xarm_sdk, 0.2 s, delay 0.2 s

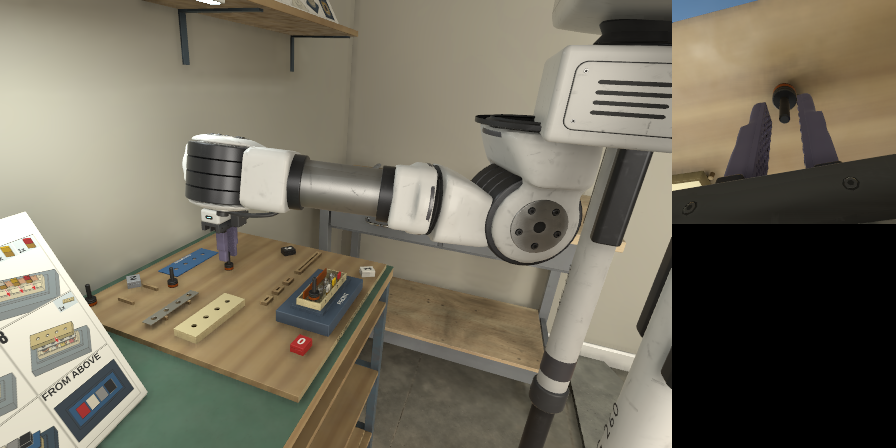R 811 -168 53, 0 0 -100, 2 -100 0, 22. Base. Camera 276 495 450, 35 -87 -36, -92 -39 5
arm.set_servo_cartesian([810.8, -168.1, 53.1, -179.9, 0.1, 1.1])
arm.set_gripper_position(173)
base.move(0.0, 0.0, 0.0)

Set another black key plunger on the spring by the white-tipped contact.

arm.set_servo_cartesian([810.8, -168.0, 53.1, -179.9, 0.1, 1.1])
arm.set_gripper_position(50)
base.move(0.0, 0.1, 0.0)
